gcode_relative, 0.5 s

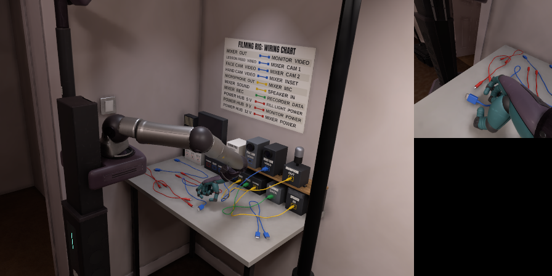R 399 -188 36, -39 -12 -91, -30 95 0, 19, tips 17 23 107, 17 70 108, 6 44 75, -10 40 66, -22 39 59. Base. Camera -594 -1186 858, 66 67 -34, 72 -69 5

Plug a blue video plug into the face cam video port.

G91 G1 X-16.4 Y2.4 Z-28.9 A-0.2 B-0.3 C-2.3 S18.5
